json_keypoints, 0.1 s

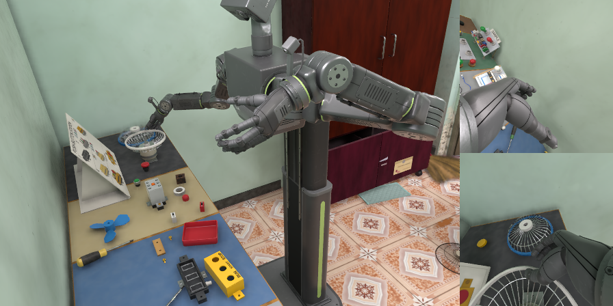R 349 -747 120, 77 0 -64, -29 -89 -34, 25, tips 13 20 104, 18 58 105, 3 58 105, -11 58 102, -23 60 92. L 355 435 615, 73 -65 -22, -57 -75 34, 81, tips 13 10 103, 18 -89 104, 3 -89 105, -11 -90 102, -24 -88 86. Base. Camera 572 1008 891, -31 -81 -49, -91 40 -9
{"right": {"points": [256.7, -746.6, 197.3, 355.0, -727.0, 127.7, 342.0, -767.0, 112.5], "thumb": [12.9, 20.5, 104.0], "index": [18.2, 58.0, 105.4], "middle": [3.2, 57.7, 105.4], "ring": [-10.5, 58.1, 102.4], "little": [-23.1, 59.7, 91.8]}, "left": {"points": [267.8, 513.3, 641.4, 326.5, 397.6, 632.6, 383.7, 472.9, 598.2], "thumb": [12.6, 10.3, 103.3], "index": [17.8, -89.0, 104.3], "middle": [3.3, -89.5, 105.3], "ring": [-10.6, -90.1, 102.1], "little": [-23.6, -87.9, 85.7]}, "base": [0.0, 0.0, 0.000]}

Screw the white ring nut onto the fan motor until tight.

{"right": {"points": [239.4, -739.9, 227.3, 336.8, -711.9, 156.9, 321.8, -764.1, 138.7], "thumb": [12.9, 12.0, 105.0], "index": [17.2, 66.5, 105.4], "middle": [3.2, 66.7, 105.4], "ring": [-10.5, 66.6, 102.4], "little": [-23.1, 68.7, 91.8]}, "left": {"points": [267.3, 513.6, 641.3, 326.0, 397.8, 632.6, 383.2, 473.1, 598.3]}, "base": [0.0, 0.1, 0.000]}
